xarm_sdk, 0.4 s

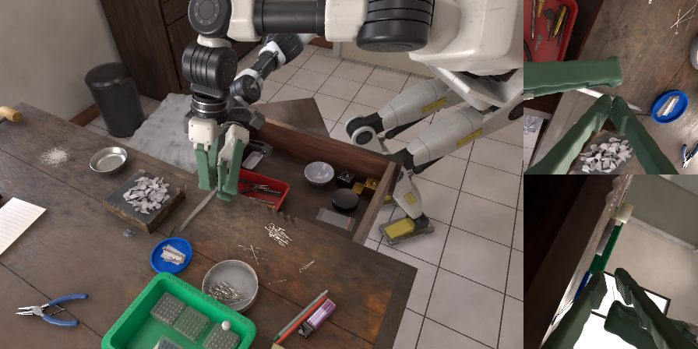R 769 343 180, 26 96 -5, -52 19 83, 12. L 806 330 206, 20 17 -97, 43 87 24, 1. Camera 798 868 762, -14 -68 -72, -97 25 -5
right.set_servo_cartesian([769.1, 342.9, 180.2, 93.7, 33.5, 166.8])
right.set_gripper_position(81)
left.set_servo_cartesian([805.6, 330.0, 205.7, 165.9, 5.7, 152.6])
left.set_gripper_position(4)

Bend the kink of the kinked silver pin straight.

right.set_servo_cartesian([769.1, 342.9, 182.7, 93.7, 33.5, 166.8])
left.set_servo_cartesian([799.9, 321.6, 203.7, 157.5, 3.6, 139.7])
left.set_gripper_position(0)
